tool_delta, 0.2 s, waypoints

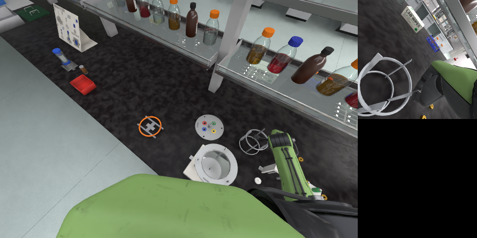R 504 705 239, 23 96 -17, 61 0 79, 0, tips 15 40 124, 18 52 125, 6 44 67, -10 42 58. Base. Camera 1652, 0 87 49, 100 0 0

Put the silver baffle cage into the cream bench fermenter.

R500500500t501510497i501489495m500500497r500500498 B500500500
